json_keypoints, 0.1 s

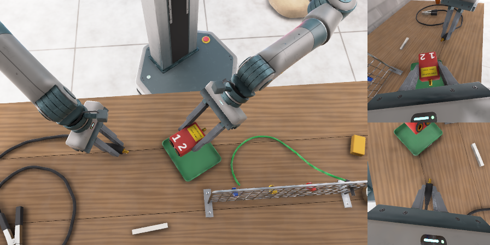R 386 -571 41, 30 20 -93, 57 -82 1, 23. L 509 -388 92, -7 -72 -69, -100 9 1, 60. Camera 742 -583 922, -31 23 -92, 61 79 -1
{"right": {"points": [349.7, -595.4, 153.0, 373.6, -553.6, 41.1, 397.9, -588.7, 41.3]}, "left": {"points": [517.1, -302.1, 175.1, 469.3, -385.0, 92.4, 548.8, -391.8, 91.8]}}

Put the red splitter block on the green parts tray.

{"right": {"points": [349.8, -596.1, 134.6, 376.5, -557.8, 22.8, 395.3, -585.3, 22.8]}, "left": {"points": [517.6, -301.6, 175.6, 475.2, -385.0, 92.8, 544.7, -391.1, 92.7]}}
